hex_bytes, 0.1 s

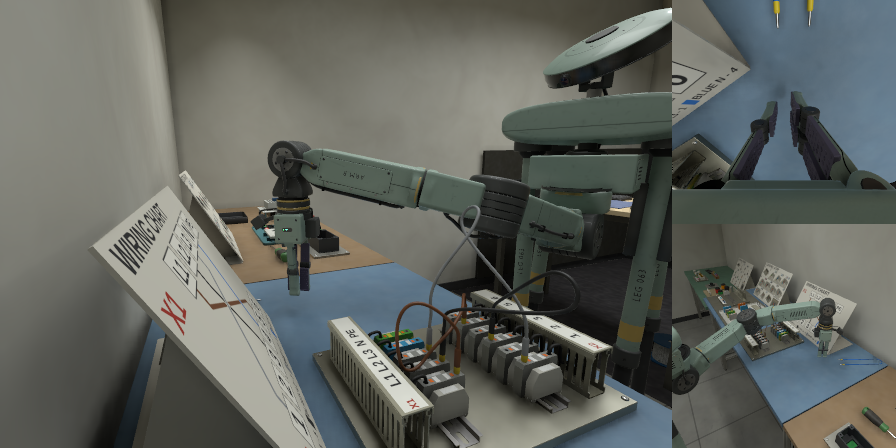R -83 249 646, 0 100 0, 19 0 98, 16. Base. Camera 307, 0 19 98, 100 2 0

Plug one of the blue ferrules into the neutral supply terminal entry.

800800800800800800DCF8AD7447FE
